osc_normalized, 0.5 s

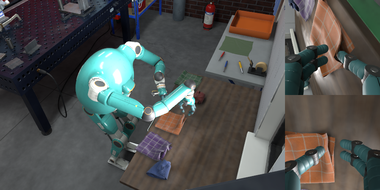R 562 17 856, 1 0 -100, 100 0 1, 26, tips 0 -22 146, 12 21 147, -12 21 147. L 417 20 819, 50 -67 -55, -33 44 -84, 15, tips 0 17 146, 12 -15 147, -12 -15 147. Base. Camera 800 -1060 2078, -33 63 -70, 91 42 -4

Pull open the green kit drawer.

[0.000, 0.000, 0.000, 0.000, 0.000, 0.000, 0.59, 0.000, 0.000, 0.000, 0.000, 0.000, 0.000, 0.000, 0.000, 0.000, -0.069, 0.120, 0.009, -0.012, -0.001, -0.106, 0.73, 0.000, 0.000, 0.000, 0.000, 0.000, 0.000, 0.000, 0.000, 0.000, 0.000, 0.000, 0.000]
